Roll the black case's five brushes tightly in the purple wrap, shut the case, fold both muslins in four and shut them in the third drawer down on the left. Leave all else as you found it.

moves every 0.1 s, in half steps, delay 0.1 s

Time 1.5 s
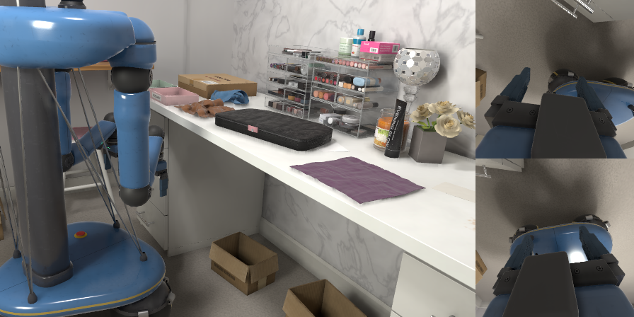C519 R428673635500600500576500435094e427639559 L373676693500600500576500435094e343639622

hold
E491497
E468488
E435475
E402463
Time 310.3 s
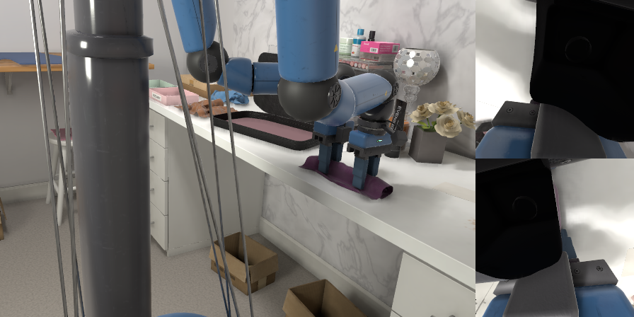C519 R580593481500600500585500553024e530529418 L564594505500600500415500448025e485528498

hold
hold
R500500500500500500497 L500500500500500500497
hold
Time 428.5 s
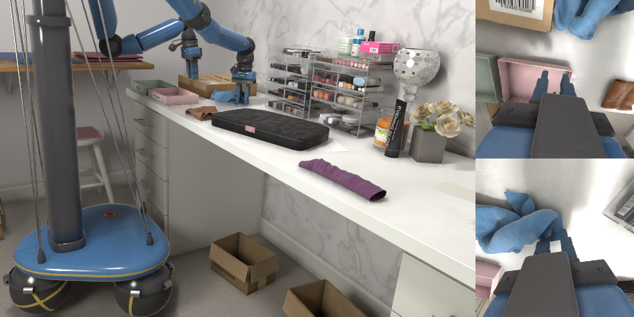C519 R511592701500600499594500466025e465504643 L457570708512599507552500414027e378538683

R500508500
hold
hold
hold
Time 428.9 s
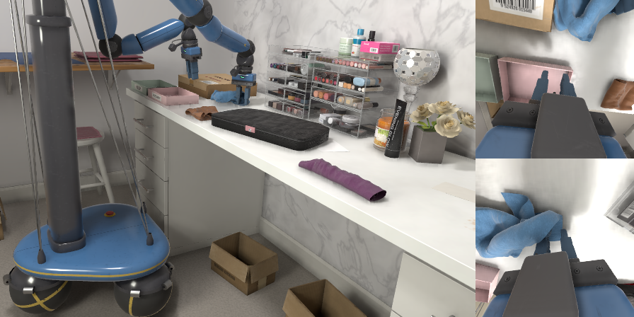C519 R511594701500600500594500466025e466501644 L457570708512599507552500414027e378538683

R498504499
hold
R498504499
hold
R499506497
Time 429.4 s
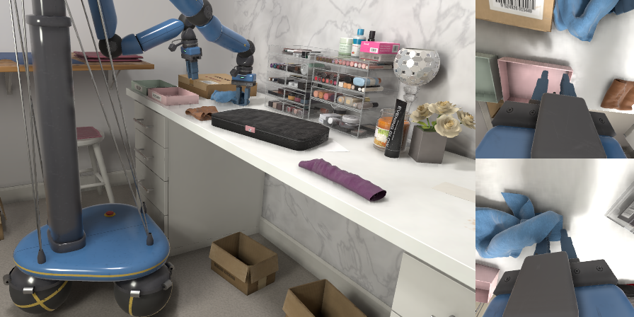C519 R511594701500600500594500466025e466501645 L457570708512599507552500414027e378538683

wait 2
L502500501
hold
R498506499498500499496
hold
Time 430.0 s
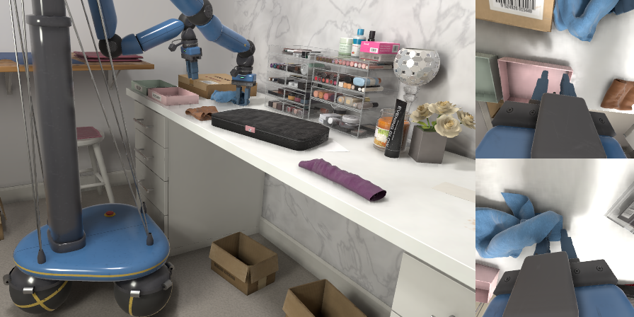C519 R511594701500600500594500467025e467501645 L457570708512599507552500414027e378538683

hold
hold
R499504497500500500496
hold
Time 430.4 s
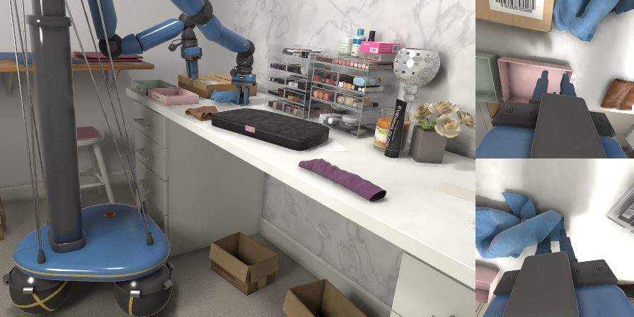C519 R511594701500600500594500467021e467501645 L457570708512599507552500414027e378538683

R500506496498500499495
hold
R499506497498500499497
hold
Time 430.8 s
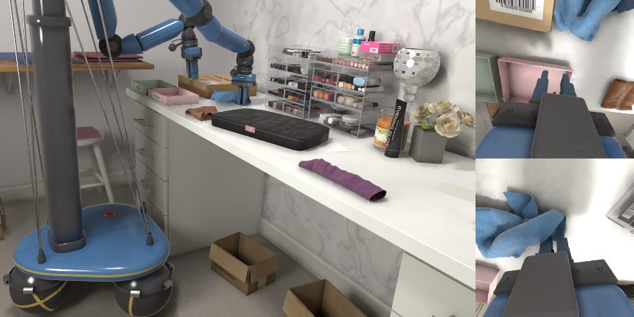C519 R511594701500600500594500467012e466502644 L457570708512599507552500414027e378538683

R499508497498500499497
hold
R500506496497500501497
hold
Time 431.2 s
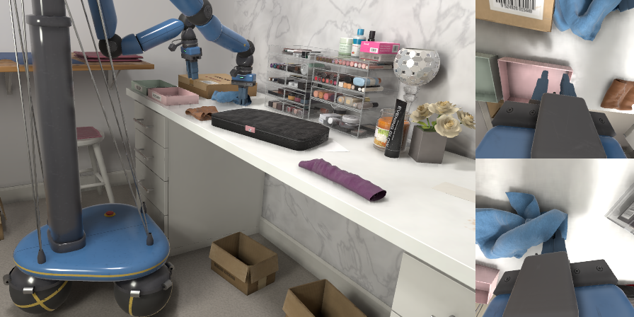C519 R511594702500600500594500467004e466501645 L457570708512599507552500414027e378538683

hold
R498506496
hold
R498506496500502500505
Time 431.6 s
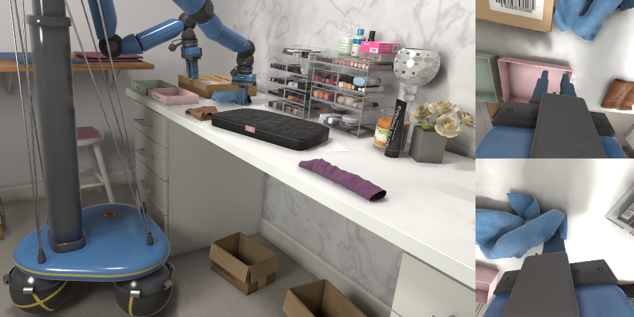C519 R511594701500600500594500467002e467499646 L457570708512599507552500414027e378538683

hold
hold
hold
hold
hold
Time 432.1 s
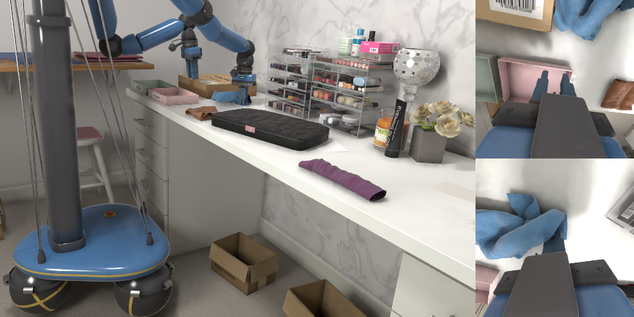C519 R511594701500600500594500466002e467501645 L457570708512599507552500414027e378538683

hold
hold
hold
R501496491497496501500
R504484486497492501500
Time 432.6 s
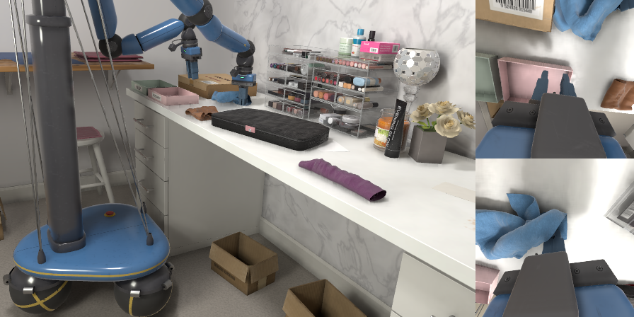C519 R511594701500600500594500467002e467501645 L457570708512599507552500414027e378538683

R504476486500492500500
R505474484500492500500 L501500498
R507478476500488500500 L511504497499498502500
R511482467500484500500 L525508497497498505500
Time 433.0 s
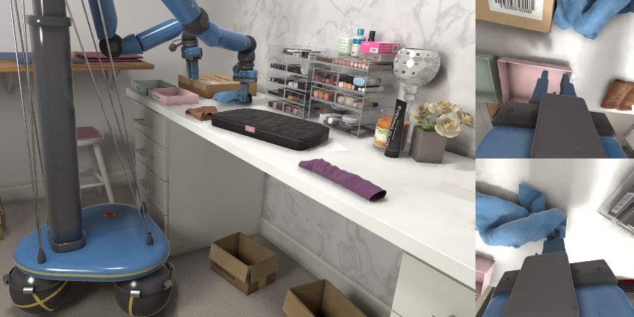C519 R513589698500600500596500473002e464509639 L458570708512599507552500415027e378538683

R514486462500482500500 L533510496497500505500
R514486462499480502500 L533510496497500505500
R513486463499480502500 L530510497497500505500
R513486463500482500500 L530510497497500505500
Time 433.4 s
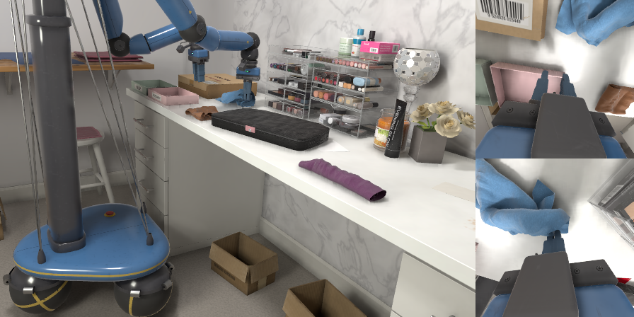C519 R516586689500600500599500487002e462515632 L465572708507600505552500415027e385537684

R508490467498484499500 L533512496498500503500
R508494472498486499500 L537512497498500503500
R507498474500486500500 L539514498498500503500
R508498475500488500500 L539514498498500503500
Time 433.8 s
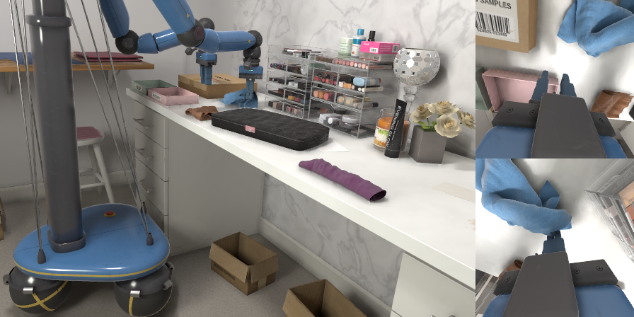C519 R518584683500600499600500499002e461519627 L472575707504600503552500415027e393534686

R507498476500488500500 L539512498498500503500
R506498475500488500500 L539512498498500503500
R506496475500488500500 L539512498498500503500
R506496475500488500500 L534512498
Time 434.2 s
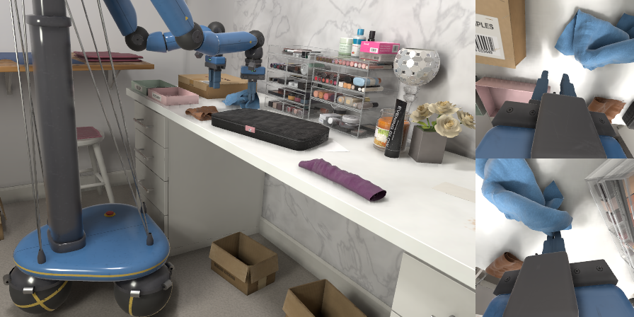C519 R519584677500600500600500509002e460521624 L481578707501600501552500415027e402531688

R502498485 L520506498497500501500
R500500496 L507502500
hold
hold
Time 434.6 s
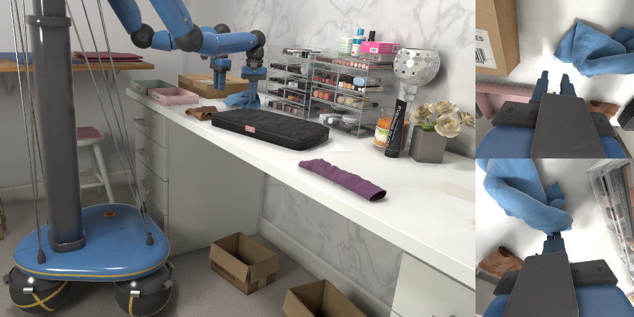C519 R520583674500600499599500513002e460522622 L485580706500600500552500415027e408528689

L498498499
hold
R498484503502496497500 L490492505503506499500
R492460509504492493500 L473478517505514496500
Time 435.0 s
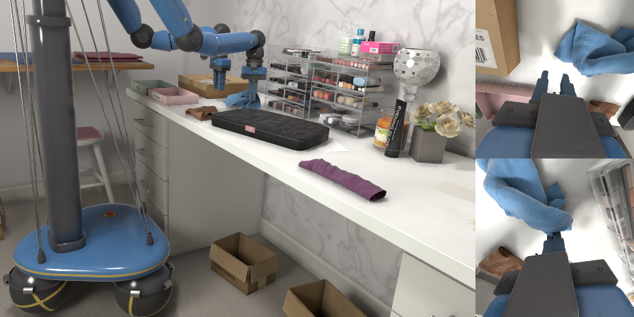C519 R520583674500600500599500513002e460522622 L485580706500600500552500415027e408528688

R484446514505492489500 L462468524507520493500
R483442516506490487500 L459464524507522493500
R486440515507490488500 L459466524507524493500
R486440515506490490500 L461466525506524494500
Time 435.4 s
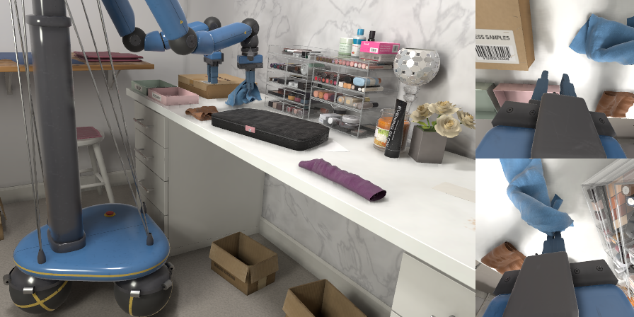C519 R517571678509599504597490520002e456525620 L477572711506600504538502408027e400532688

R486442515505490489500 L464466525506522494500
R486442515505490489500 L461466525506522494500
R483442513506490487500 L462472519506522494500
R480444509507490485500 L468480511507520497500
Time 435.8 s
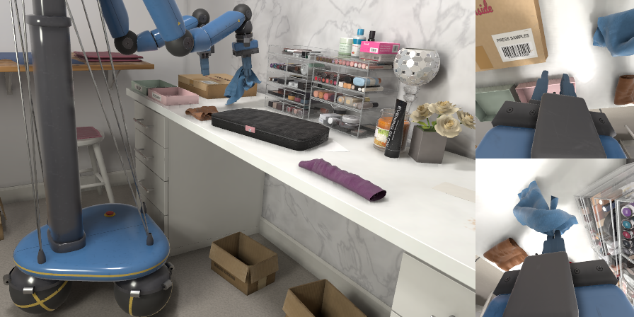C519 R514558681517598510594481527002e453527620 L468565717512599507521505402027e392535688

R477446507506490483500 L473488507507518497500
R475446506506490483500 L474490505507518497500
R475446506506490483500 L474490505505518499500
R477444507504490482500 L473490507505518499500
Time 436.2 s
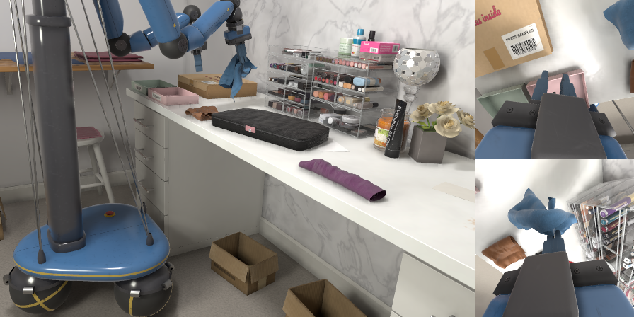C519 R509545683529594516588467533002e448529619 L462562718516598510507509401027e385537686

R474444508503490483500 L473488507505518499500
R474444508506490483500 L474488505507518497500
R477444507506488483500 L474488505507518497500
R477444507506488483500 L474488505505518499500
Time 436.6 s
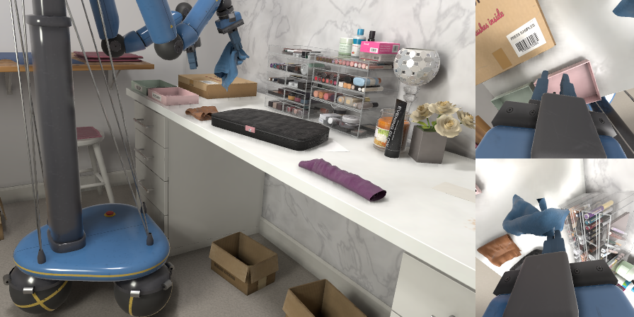C519 R503533684540589523580454538002e444530619 L456560720519597512493514401027e380538685

R475446506506490483500 L474490505505518499500
R474446508504490482500 L474490505507518497500
R480458506503492488500 L479492504505514499500
R491480504 L490496501
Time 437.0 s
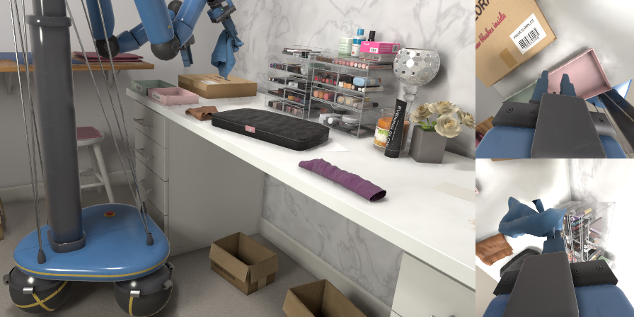C519 R498521686549582530570442542002e441530620 L450557721522596514480518404027e374539683

R500496500501500498500
R503500499
hold
hold
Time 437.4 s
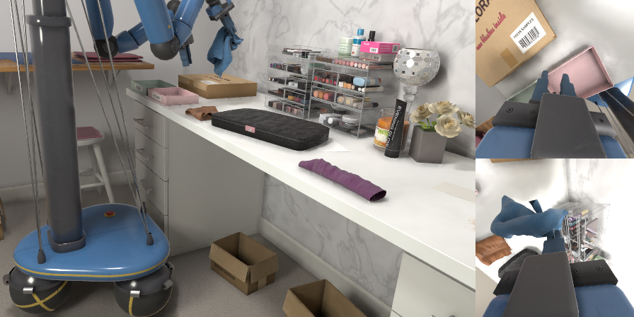C519 R498520686550581530569441542002e440530621 L450557721522596514478519404027e373539683

hold
hold
hold
hold
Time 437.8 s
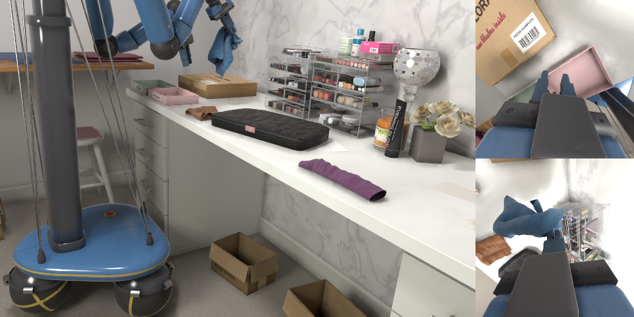C519 R497520686550581530569441542002e440530621 L449557721522596514479519404027e373539683

hold
hold
L507492497493506489513
L516488493485514479500
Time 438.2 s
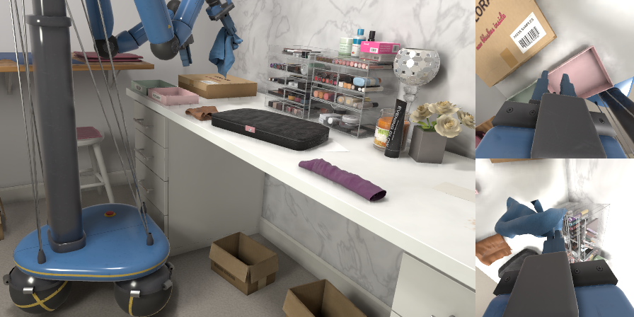C519 R498520686550581530569441542002e440530621 L450557721523596513478518404027e373539683

L517486492483516478500
L517486492483514478500
L517486492484514476500
L517486492484516476500
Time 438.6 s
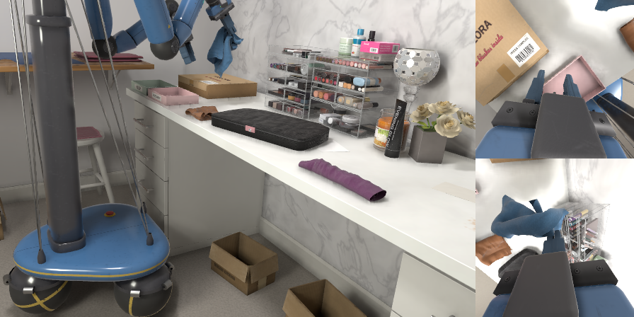C519 R497520686550581530569441542002e440530621 L454554719540591497470510405040e371539683

L515484491481516477500
L515484491481516477500
L515484491483514478500
L515484491483514478500
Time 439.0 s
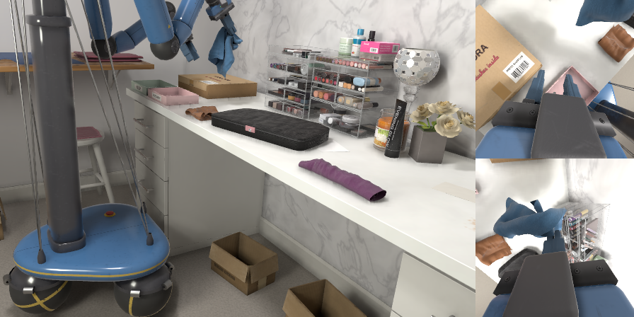C519 R497520686550581530569441542002e440530621 L457551717555581480460504409040e370539683

L515484491484516476500
L514484492484516476500
L514482492483514478500
L514482492483514478500
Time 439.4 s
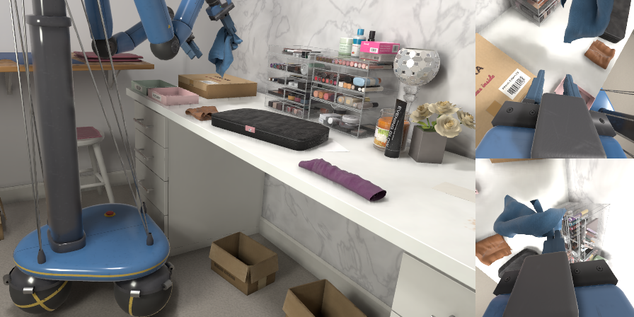C519 R497520686550581530569441542002e440530621 L460547715564567463449501414040e370539684

L512482491481516477500
L511484493483514478500
L508490495491508488500
L502496497498502496500
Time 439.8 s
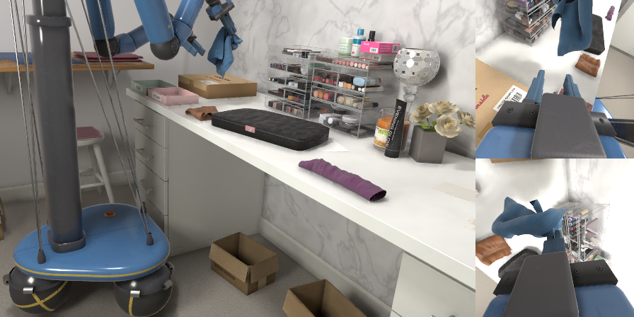C519 R498520686550581530569441542002e440530621 L463544714569551449441499420040e372539687

hold
hold
hold
hold
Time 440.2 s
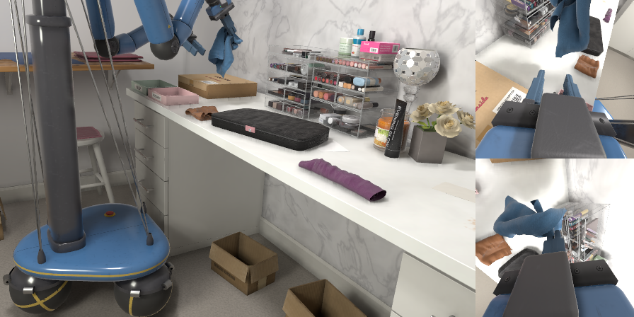C519 R497520686550581530569441542002e440530621 L463543713569550448440500420040e372539687

hold
hold
hold
hold
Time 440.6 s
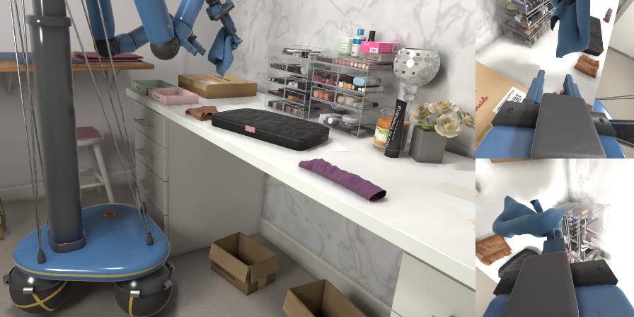C519 R498520686550581530569441542002e440530621 L463543713569550448440500420040e372539687

hold
hold
hold
hold
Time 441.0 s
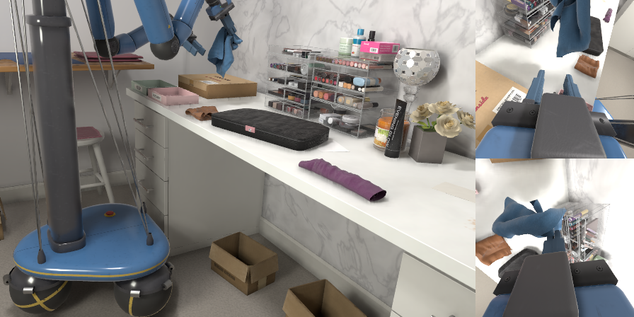C519 R498520686550581530569441542002e440530621 L463543713569550448440500420040e372539687

R491514499499500502500 L497504501505498503486
R483530497498500503500 L492510502509494508500
R480536497498500503500 L490510501510492511500
R480534497498500503500 L490510501510492511500
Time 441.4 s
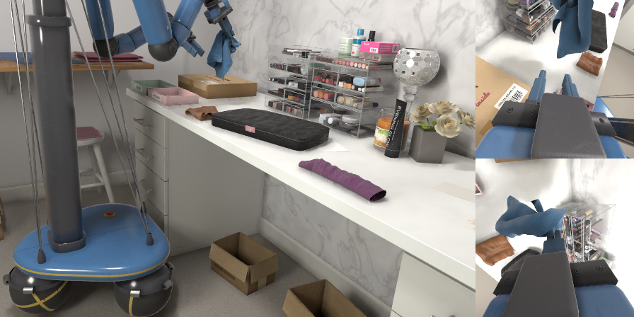C519 R495524686549582530570443543002e439531619 L462545714569555453443501418028e371539686

R482536496498500503500 L492512502511492509500
R483536497498500503500 L492512502511492509500
R480534497497500505500 L492510502510492511500
R480534497 L492510502510492511500
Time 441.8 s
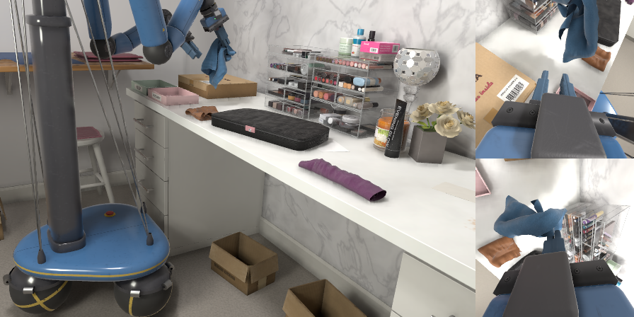C519 R491532685547584528572446544002e435534615 L460547714567564462448503415026e369539684

R480536497498498503500 L492510502510492511500
R480534497498500503500 L490510501511494509500
R482534496497500505500 L490510501511494509500
R485534498 L492512502512492512500
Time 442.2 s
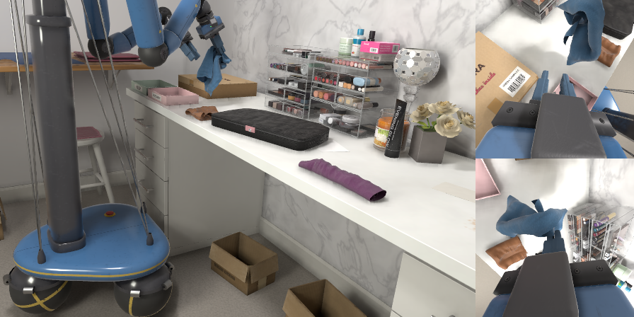C519 R487540684544586526573448545002e432535611 L458550714564571471452506412026e368539682

R498532503499500506500 L492512502512492512500
R511528509498500508500 L489512503512492512500
R517526510495500509500 L489510503513492510500
R517528510495500509500 L489510503513490510500
